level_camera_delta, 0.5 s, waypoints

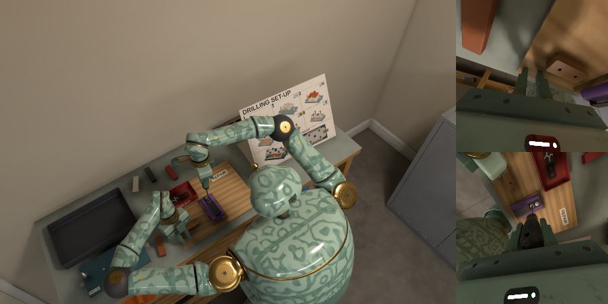R -155 1072 690, 0 100 -2, -37 2 93, 33. L -240 1245 538, 30 91 -28, 67 0 74, 18. Base. Camera 1269, -5 79 61, 100 6 0

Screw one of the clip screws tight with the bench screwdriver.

R499501500500505500467 L500503500500501500501 B500500500
